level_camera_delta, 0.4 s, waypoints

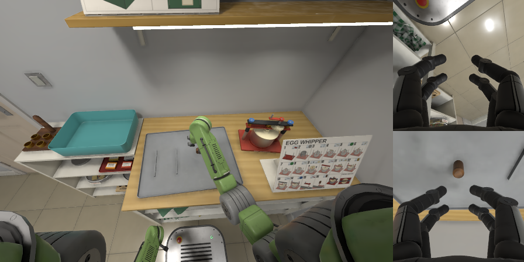R 7 660 466, -4 93 37, -99 1 -12, 36, tips 19 -26 146, 18 26 147, -18 26 147, -18 -26 147. L -261 1075 4, -23 97 -11, -45 -21 -87, 40, tips 18 28 147, 18 -28 147, -18 -28 147, -18 28 147. Base. Camera 1621, 0 77 64, 100 0 0

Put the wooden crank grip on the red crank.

R500559502500500500499i500499500m500501500r500500500 L500500500500500500499i500500500m500500500r500501500 B500500500
